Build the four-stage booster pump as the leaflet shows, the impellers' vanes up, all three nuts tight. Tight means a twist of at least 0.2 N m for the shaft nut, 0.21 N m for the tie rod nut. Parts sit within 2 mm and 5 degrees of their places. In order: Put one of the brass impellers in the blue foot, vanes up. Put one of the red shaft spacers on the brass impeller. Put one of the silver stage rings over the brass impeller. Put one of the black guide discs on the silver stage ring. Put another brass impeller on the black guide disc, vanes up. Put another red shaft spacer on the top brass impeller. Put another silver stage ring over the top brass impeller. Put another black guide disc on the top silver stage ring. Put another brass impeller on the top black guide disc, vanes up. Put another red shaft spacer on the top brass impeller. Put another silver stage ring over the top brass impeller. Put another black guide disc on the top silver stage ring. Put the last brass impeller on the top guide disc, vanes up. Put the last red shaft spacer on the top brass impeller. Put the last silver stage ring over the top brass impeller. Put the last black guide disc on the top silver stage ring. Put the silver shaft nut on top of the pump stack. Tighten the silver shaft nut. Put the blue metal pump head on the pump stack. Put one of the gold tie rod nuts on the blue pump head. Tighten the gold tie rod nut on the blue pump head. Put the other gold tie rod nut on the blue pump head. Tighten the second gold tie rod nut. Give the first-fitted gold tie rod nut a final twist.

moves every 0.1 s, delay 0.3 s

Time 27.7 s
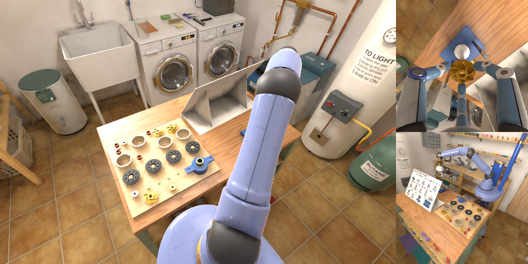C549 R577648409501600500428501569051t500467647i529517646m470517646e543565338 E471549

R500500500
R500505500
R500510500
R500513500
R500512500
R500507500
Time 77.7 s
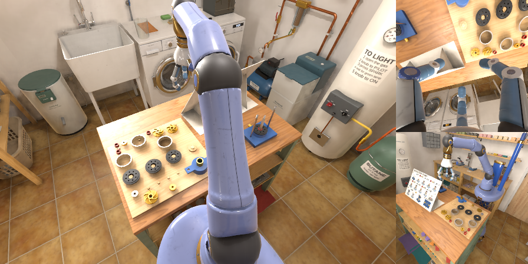C549 R484611412501600500403501525075t500454646i539523646m461523647e505557334 E471549

R489500500
hold
hold
hold
hold
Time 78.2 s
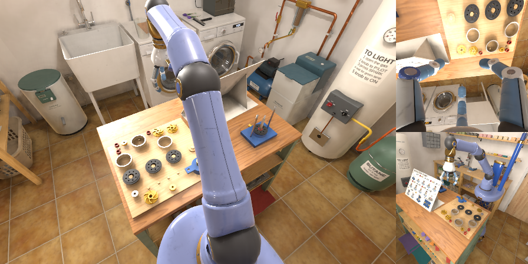C549 R469612412500600500401500512075t500454646i539523646m461523647e499562337 E471549

R498512506t500505500i496498500m504498500
R495525512
R493536516t500505500i496497500m504497500
R494540515500501500500t500504500i496497500m504498500
R496539510i496498499m504498499
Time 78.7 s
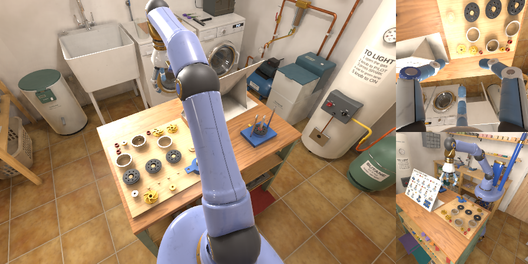C549 R468617414500600500401500512069t500458646i537522646m463521647e498565340 E471549

R498537506i499499500m502499500
R500536502501500500500t500502500i497499500m503498500
R500536501t500501500i500500501m500500501
R500535500
R500535500t500499500m499500500
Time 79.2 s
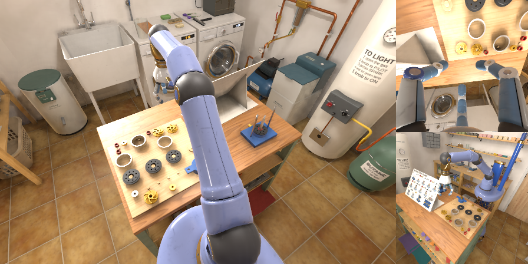C549 R467637419500600499401500513060t500462647i533519646m467519647e497571344 E471549

R500536500
R500536500
R500536500
R501536500
R500536500
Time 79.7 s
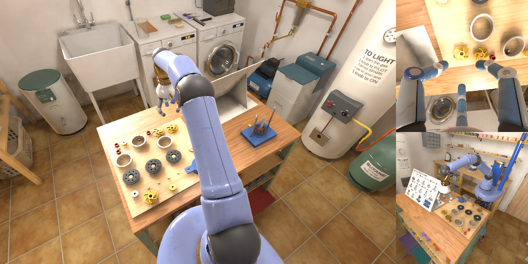C549 R466656419500600500401500513060t500462647i533519647m467519647e497575346 E471549

R500536500
R500532500
R500526500
R500515500
R500505500
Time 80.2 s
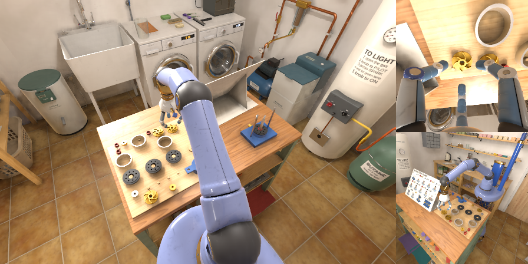C549 R467675419500600500401500513060t500462647i533519647m467519647e496582349 E471549

hold
hold
R500505499
R500510498
R500512499
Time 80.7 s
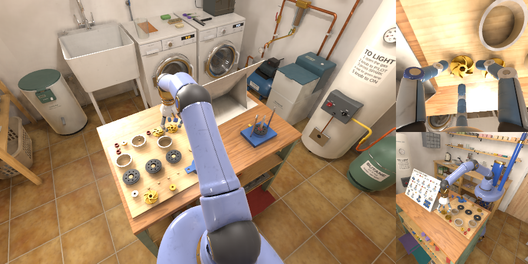C549 R467679419500600500401500513060t500462647i533519647m467519647e496584350 E471549

R499509500
R500505500
hold
hold
hold
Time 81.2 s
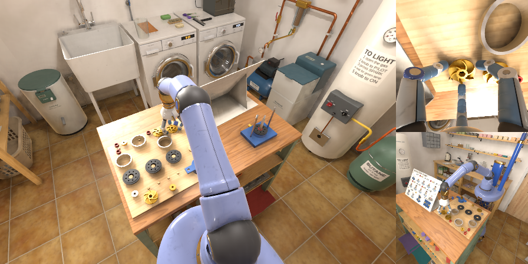C549 R467683418500600500401500513060t500462647i533519647m467519647e496586351 E471549

Rt500503500i497498500m503499500
Rt500505500i495497500m505498500
Rm505498500
Rt500505500i495497500m505497500
Rt500501500i497499499m502499499
Rt500504499i493496498m507496498
Rt500506498i491495497m509495497
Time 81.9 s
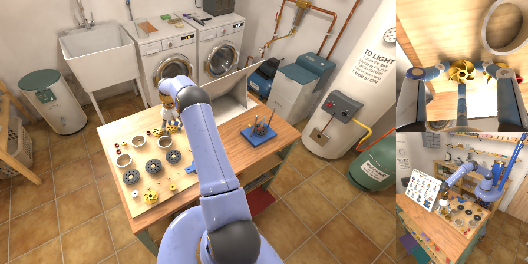C549 R467683418500600500401500513052t500466647i529517647m470517647e496586351 E471549

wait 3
R500494500
R500487500
R500477499
R500468499
R500456500
R500448500
R500443500
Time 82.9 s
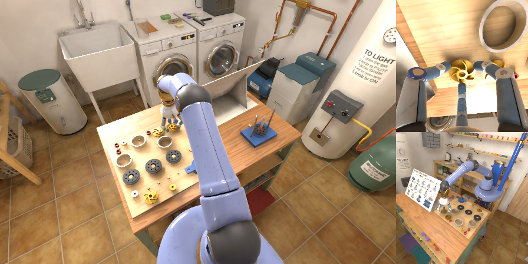C549 R467677418500600500401500513051t500467646i529517647m470517647e496581349 E471549

R501443499
R501443499
R502444499
R507446494
R515450487
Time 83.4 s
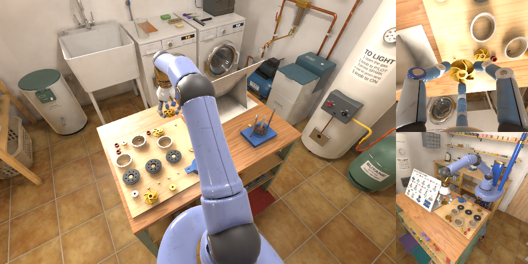C549 R467649418499600500401499513051t500467646i529517647m470517647e498571344 E471549

R526461477500499500500
R535476470
R542489467
R546496468499501499500
R550500475499503499500
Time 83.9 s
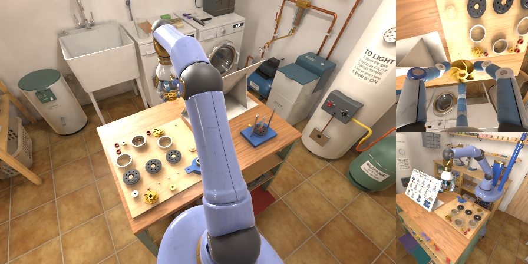C549 R474625411499600501401499512051t500467646i529517647m470517647e505555333 E471549

R553501483499506500500
R555502492499509500500
R557503500499512499500
R556503505499513499500
R556503508499512500500
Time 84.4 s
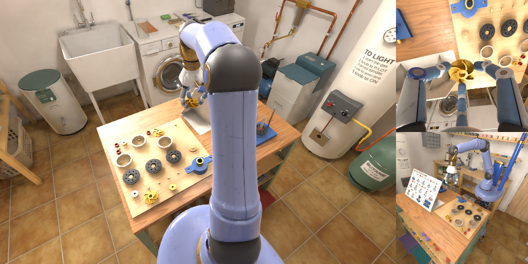C549 R500624398499600501402499518051t500467646i529517647m471517647e516544319 E471549

R556503508500512500500
R557502509500512499500
R556502508500512499500
R556503509500512499500
R556503508500512500500
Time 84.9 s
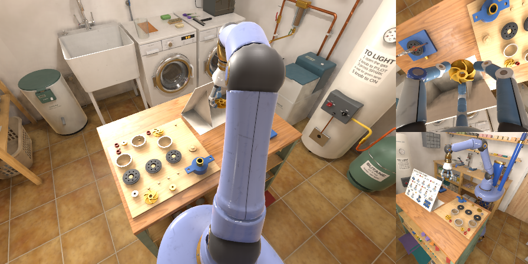C549 R529626401499600500408499539051t500467646i529517647m470517647e525546322 E471549

R556503508500512500500
R556503508501513499500
R554503508501512499500
R545502506500510499500
R533501505500507500500
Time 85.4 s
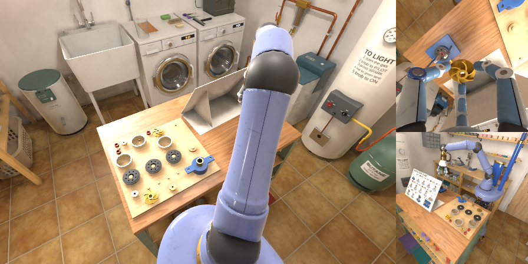C549 R559627405499600499419500559051t500467646i529517647m470517647e536554330 E471549

R517500503501504500500
hold
hold
R500499500500500499500
R500500500
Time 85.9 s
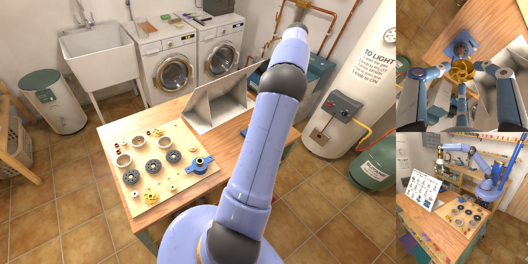C549 R576628408499600500428500569051t500467646i529517647m470517647e543561334 E471549

R500502500
R500510502
R501521504
R502529504
R501532502
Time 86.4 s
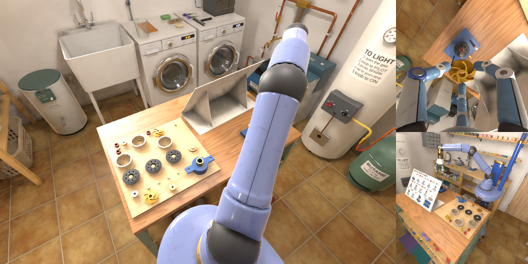C549 R576629408500600500428500569051t500467646i529517647m470517647e543561334 E471549

R500533501
R500531500
R500525500
R500518500
R500514500
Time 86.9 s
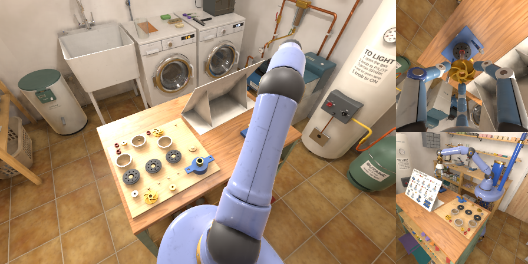C549 R577645409500600500428500569051t500467646i529517647m470517647e544565337 E471549

R500512500
R500507499
hold
R500499500
hold
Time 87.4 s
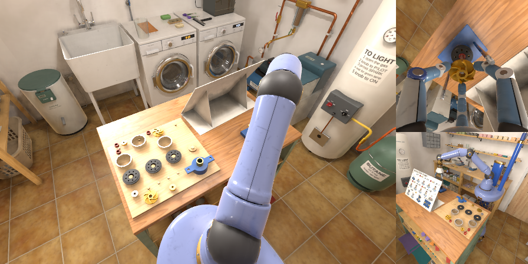C549 R577654409500600500428500569051t500467646i529517647m470517647e545567339 E471549

R500500500
R499503500
R499507500500500501500
R499510500
R500511500
R500518500
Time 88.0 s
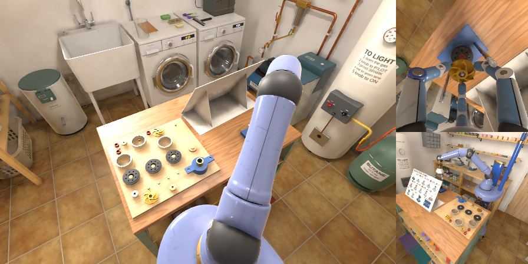C549 R577655409500600500428500569051t500467646i529517647m470517647e545568339 E471549

R500525500
R500530500
R500529500
R500522500
R500514500
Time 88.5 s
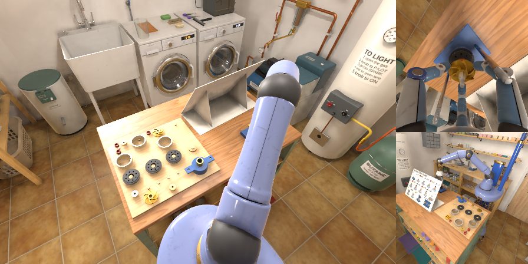C549 R577665409499600500428500569051t500466646i529516647m471517646e546572341 E471549

R500506500i491497497m507496498
hold
hold
R500501500t500503499i496498499m504498499
Rt500499500i500499500m501500500
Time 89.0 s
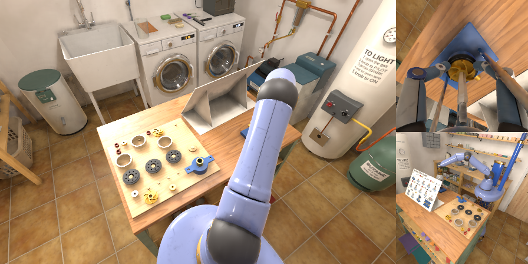C549 R577673409499600500428500569051t500466646i529516646m471517646e547575343 E471549

Ri501500500m499500500
Rt500498500i501501500m499501500
Rt500498500i502501500m498501500
Rt500498500i502501500m498501500
Ri502501500
hold
R500492500
R500479500
R500464500
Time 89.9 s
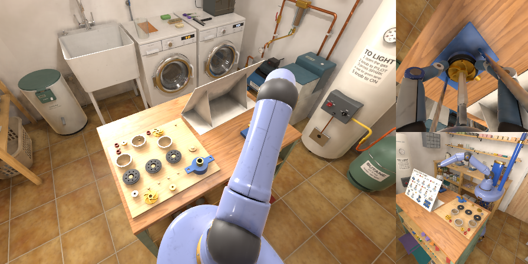C549 R577673409499600500428500569059t500463647i533518647m468519647e547575343 E471549

R500452499
R500446499
R500443500
R497444500
R493445501
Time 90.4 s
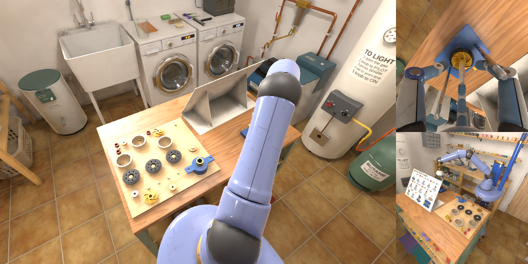C549 R577654409500600500428499569059t500463647i533518647m468519647e545567338 E471549

R482451503500497500500
R468460505500492500500
R456470507500489500500t500499500
R450479508499488500500
R448485509499488500500
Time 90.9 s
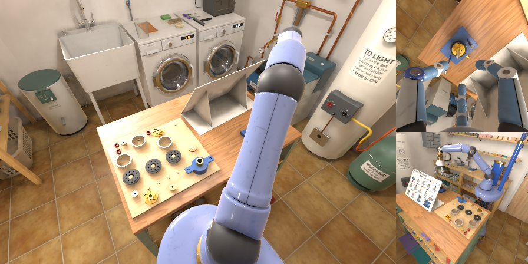C549 R569628411500600501424499565059t500463647i533518647m468519647e540560335 E471549

R446487509500489500500
R446487509500489500500
R446487508500488501500
R447487509499488501500
R447487509500489500500
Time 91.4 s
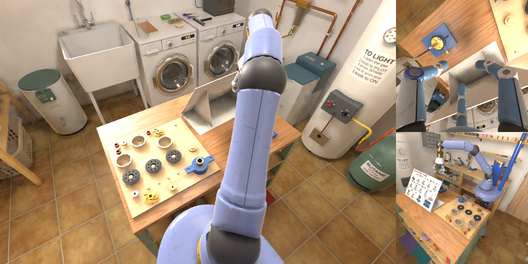C549 R542619415500600500412500548060t500462647i533518647m468519647e529557335 E471549

R452488508500490500500
R462490506500492500500
R477494504500495501500
R490498501500497501500
R498500500
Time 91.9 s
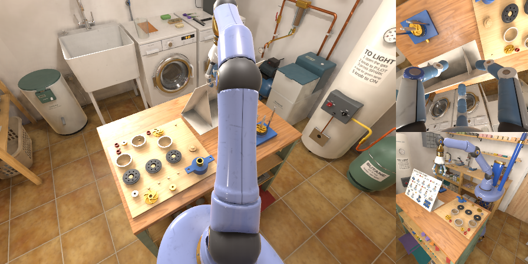C549 R517612420501600500405501531060t500462647i533518647m468519647e519561339 E471549

R500500500500500500500
hold
B500502500
B499507500
B498514500
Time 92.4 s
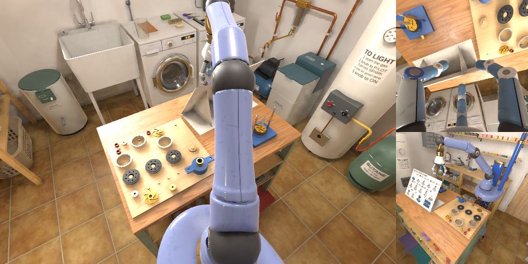C549 R514612420500600500404500528060t500462647i533518647m468519647e518561340 E471549

B498521500
R499499499 B497528500
B496535500
B495541500
B495546500
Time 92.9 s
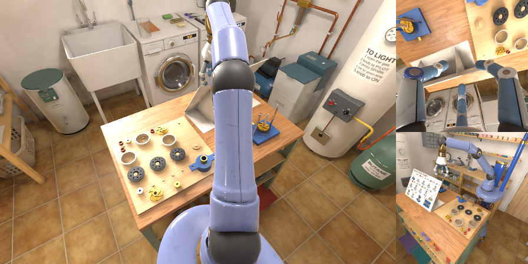C549 R514612420500600500404500528060t500462647i533518647m468519647e517561339 E471549

B495550500
B495553500
B494555500
B494555499
B494555499
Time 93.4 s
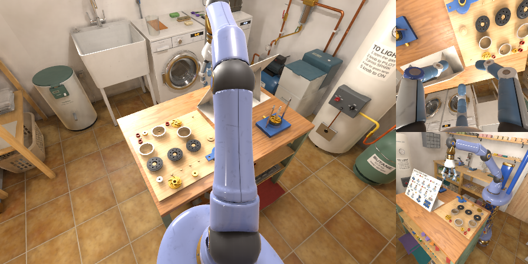C549 R514612420500600500404500528060t500462647i533518647m468519647e518561340 E471549

B494554500
B494552500
B495548500
B495543500
B496537500
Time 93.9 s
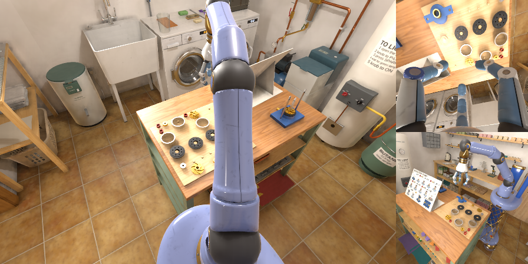C549 R514612420500600500404500528060t500462647i533518647m468519647e518561340 E471549

B497531500
B497524500
B498517500
B499509500
B502505500
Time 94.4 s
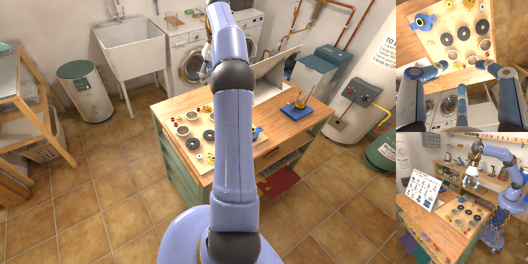C549 R514612420500600500404500528060t500462647i533518647m468519647e518561340 E471549

B508509500
B517519500
B526528500
B532535500
B536539500
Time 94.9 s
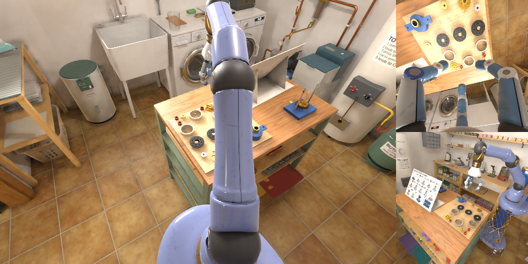C549 R514612420500600500404500528060t500462647i533518647m468519647e517561340 E471549

B537541500
B537540500
B533536500
B527529500
B518520500
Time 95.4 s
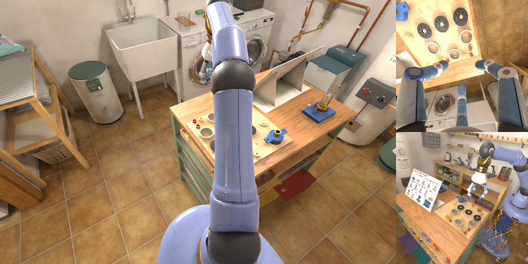C549 R514612420500600500404500528060t500462647i533518647m468519647e518561340 E471549

B509510500
hold
hold
hold
hold
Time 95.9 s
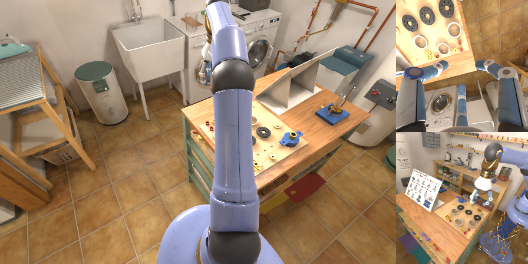C549 R514612420500600500404500528060t500462647i533518647m468519647e518561340 E471549

R500514502t500504500i496498500m504498500
R500529504t500510500i491495500m509495500
R499543507500499500500t500512500i489494500m510494500
R498550508t500512500i490494500m510494500
R498555508500499500500t500503499i496498499m504498499
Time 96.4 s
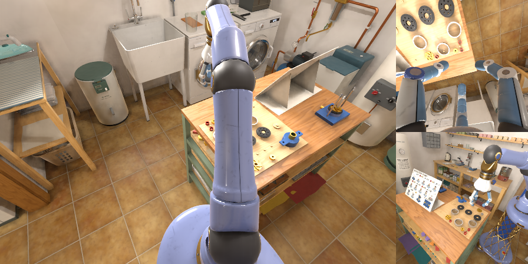C549 R514618421500600500404500528051t500466647i529517647m471517647e518562340 E471549

R498556508501499500500t500501500i498499500m501499500
R498556508501498500500t500501500i498499500m502499500
R498555508t500505499i494497498m506497498
R498553507t500503500i498499500m502499500
R499549506t500502499i496498499m503498499
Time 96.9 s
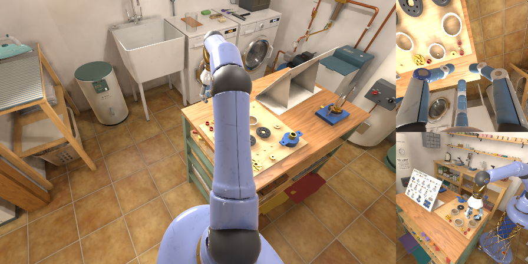C549 R513646425500600500403500526033t500475646i521512647m479512647e518569345 E471549

R500543503501499500500t500499501i501501501m499501501
R500539502
R500533501i502501501
R500528500
R500516500m499500500
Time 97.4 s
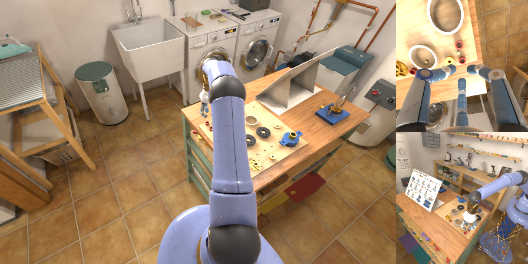C549 R513671427500600500403500524026t500478646i518510646m482511646e518580351 E471549

hold
hold
hold
hold
R499505500
R498511500
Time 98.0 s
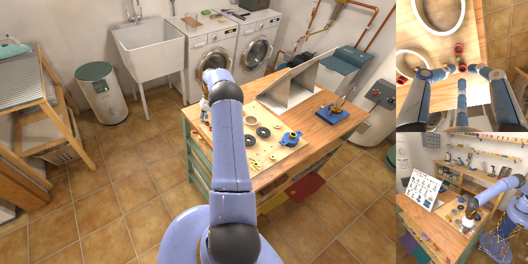C549 R513678427500600500403500524028t500478647i519511647m481511646e518583353 E471549

R499513500
R500510500
R500505500
hold
R500500500
